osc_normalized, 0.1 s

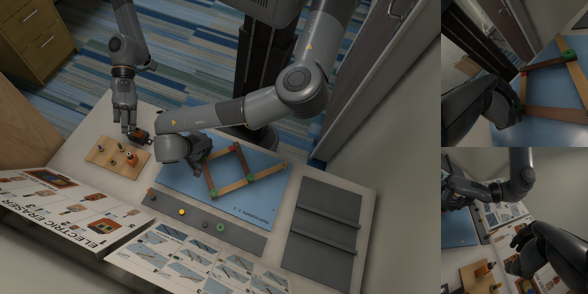R 534 -112 990, 46 11 -88, 58 72 39, 30, tips 17 23 123, 26 70 124, 6 70 124, -13 40 67. L 447 93 879, 0 0 -100, 100 1 0, 16, tips 17 -30 123, 25 -64 125, 6 -60 123, -14 -43 56. Base. Camera 749 363 1696, -40 -26 -88, -58 81 3

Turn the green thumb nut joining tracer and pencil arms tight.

[0.000, 0.000, 0.000, 0.000, 0.000, 0.000, 0.36, 0.000, 0.000, 0.000, 0.000, 0.000, 0.000, 0.000, 0.000, 0.000, 0.000, 0.000, 0.000, -0.003, -0.003, 0.007, -0.007, 0.000, 0.060, 0.64, 0.000, 0.000, 0.000, 0.000, 0.000, 0.000, 0.000, -0.006, 0.000, 0.000, 0.000, 0.000, 0.000, 0.000, 0.000]
